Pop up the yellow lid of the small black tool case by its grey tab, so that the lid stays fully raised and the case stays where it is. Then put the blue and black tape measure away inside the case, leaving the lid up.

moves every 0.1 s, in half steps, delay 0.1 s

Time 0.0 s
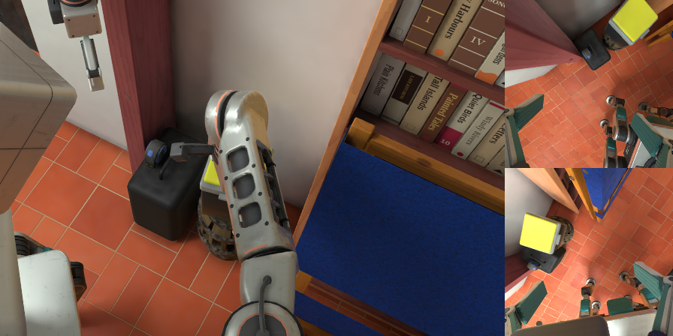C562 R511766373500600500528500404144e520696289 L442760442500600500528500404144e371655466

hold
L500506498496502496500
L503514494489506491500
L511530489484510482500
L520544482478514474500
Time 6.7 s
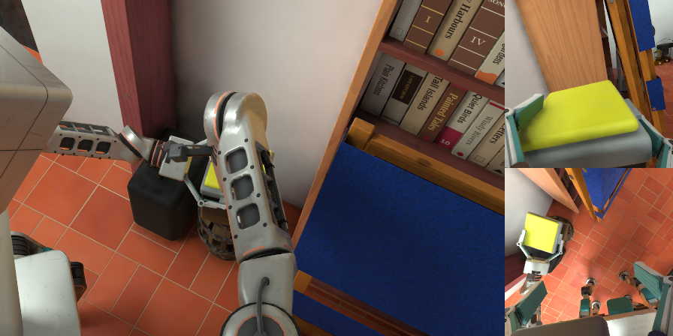C562 R511766372500600500528500404144e519696289 L519846423597511478476541412144e392788417

L485542485474504518500
L485538485485504515500
L487530489493504511500
L491518493497502510500
L491508493499502508500
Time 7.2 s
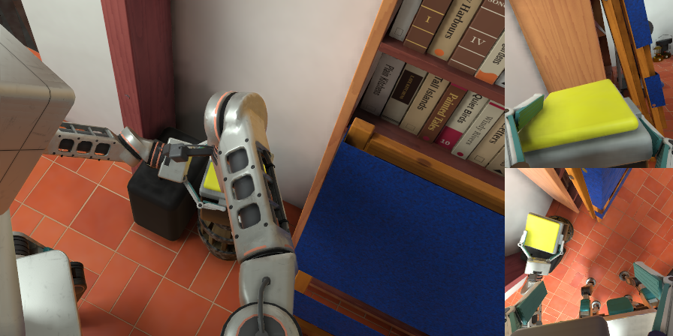C562 R511766373500600500528500404144e520696289 L519847422597512478475545414144e391788417

L491498491501500506500
L492494483
L492488475498500502500
L490484475
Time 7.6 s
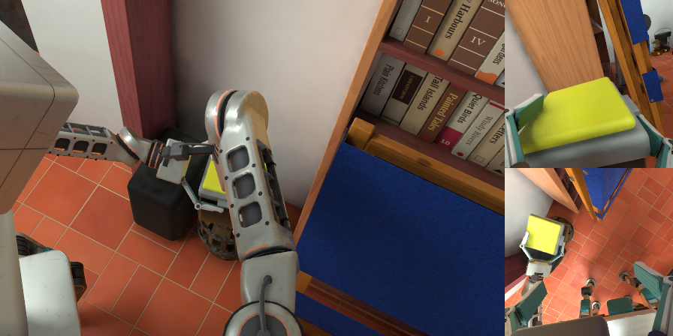C562 R511765373500600500528500404144e520696289 L518846421596515479474547416144e387788417

L490482479
L493488487
hold
hold
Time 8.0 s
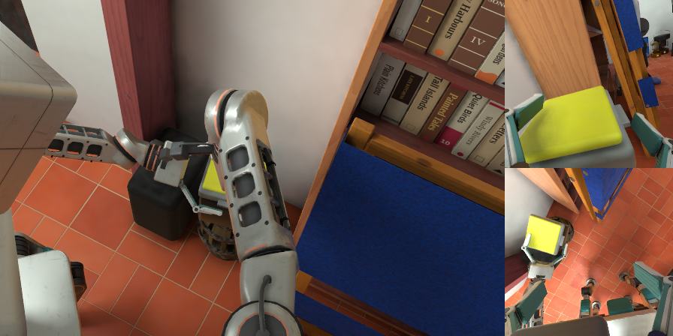C562 R511765373500600500528500404144e520695289 L517842417596515478474547416144e384787417

hold
hold
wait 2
L496506500
L496508500
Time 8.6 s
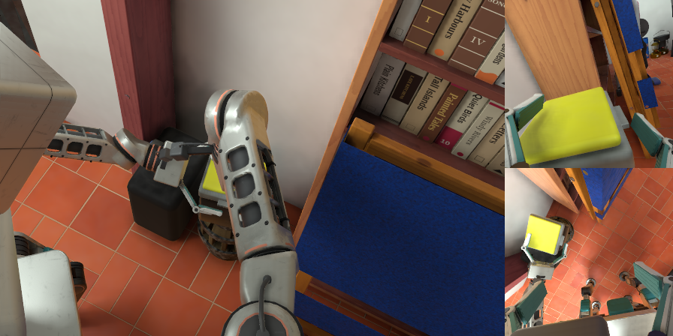C562 R511765373500600500528500404144e520696289 L517842417596515478474546415144e384787417

hold
L496508498
hold
hold
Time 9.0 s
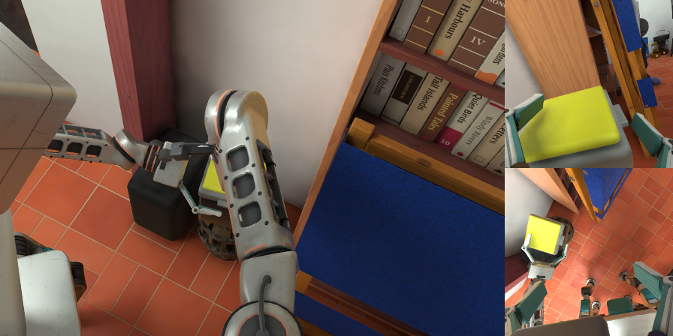C562 R511765373500600500528500404144e520696289 L516843417596515478474546415144e384787416

hold
R500504500 L500502500
R500510500e502498500 L500498500
R498520500500500502500e506498503 Le494510503
R498530500e512502503 L500498502e487516509
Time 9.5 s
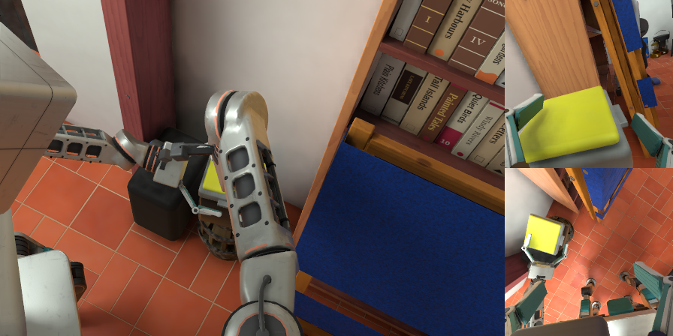C562 R511766373500600500528500404144e520696289 L516843417596515478474546415144e383787416

R498536500e518514504 Le485524513
R500540500500500502500e524522504 L502498502500500498500e482528518
R498544500e526528504 L502496500e482532522
R500548498e527534507 Le480534524
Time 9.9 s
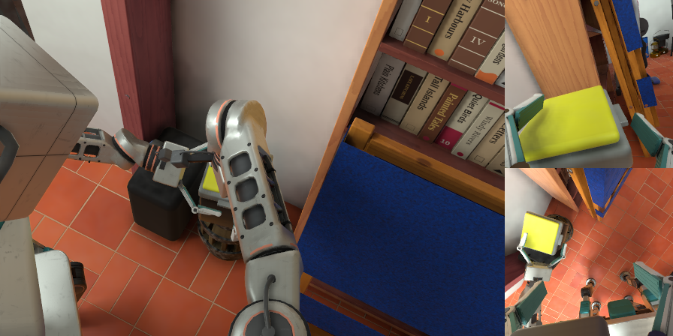C562 R511773373499600500528500404144e522697290 L516843417596516478473546415144e381791418

R500550498e529538507 Le481534526
R500548500e529538507 Le481534526
R500548500e527538509 L500500500e483532527
R500544502e525536508 Le486530525
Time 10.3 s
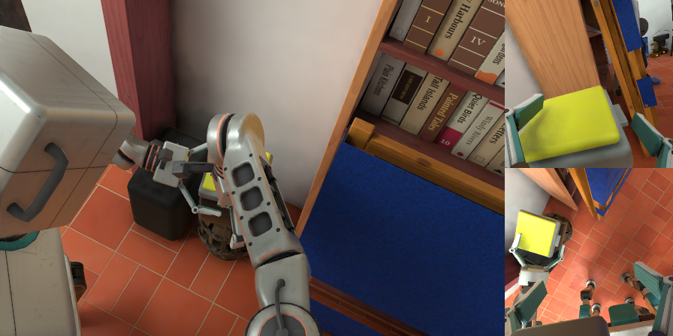C562 R511782373498600500528500404144e528704290 L516843417596515478473546416144e377797423

R500540500e521534508 L500500498e488528523
R500534500e517528508 L500500498500500500500e490524521
R500528500e514520505 L500502500e492520517
R502520500500500498500e510512505 L498504500e493516511
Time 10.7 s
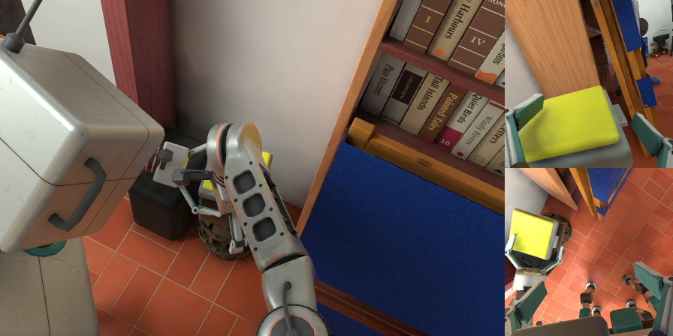C562 R511789373499600500528500404144e532710292 L516843417596516478473546416144e375801428

R502514500e506504505 Le495512506
R502506500500500498500e499494506
hold
hold
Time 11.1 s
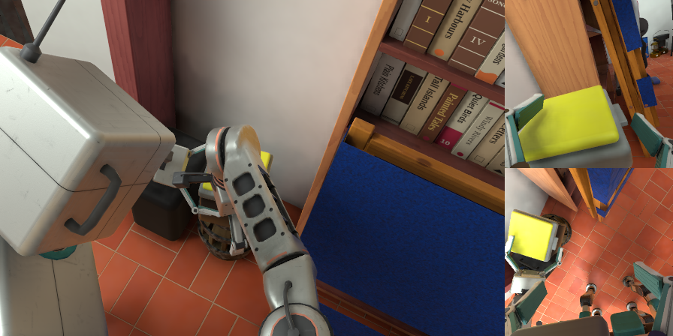C562 R511791373500600500528500404144e533711292 L516843417596515478473547416144e374804430

hold
hold
hold
R498528502506500501460
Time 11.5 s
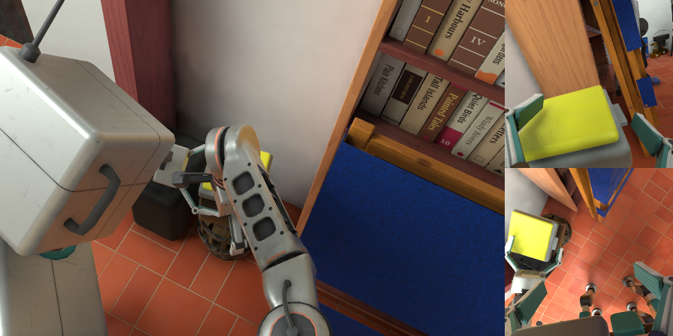C562 R511791373500600500528500404144e533710292 L516843416596515478473546416144e374804430

R497558506510500501460
R495594508516500502460
R493614509522500500460
R491626511526500500460
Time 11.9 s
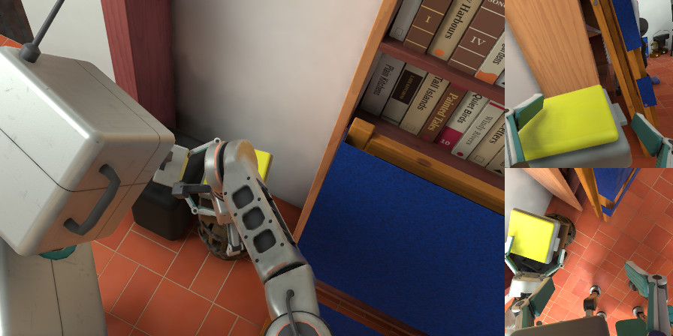C562 R511801374500600507528506404109e534716291 L516843416596515478473546416144e374804430

R493630511528500501460 L500500500
R492630515528500501460
R494630518530500501460
R494628522532500499467
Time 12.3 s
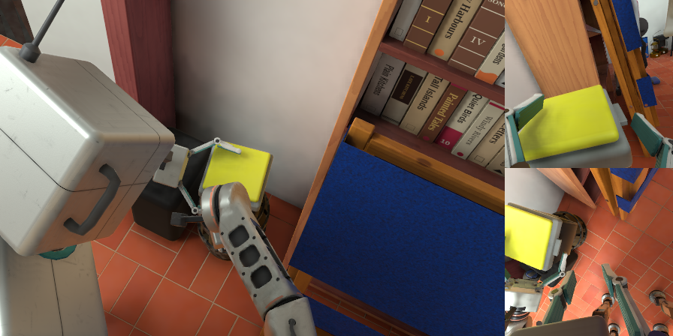C562 R510824376499597523528522407043e537734286 L516843417596515478473546416144e374803430

R496630524534502499500
R495628528536502499500
R499628532538502500500
R501626536540500500500
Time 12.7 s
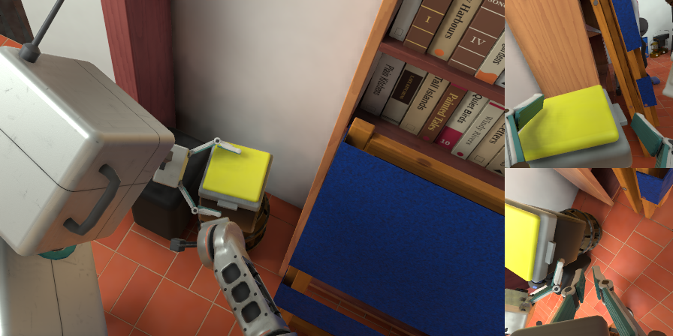C562 R509847381499591542527541413016e534755279 L516843417596516478473546416144e374803430

R502624538542500500500
R502616538540500500500
R504604539534500499500 L500502502
R508586543526502499500 L503510506
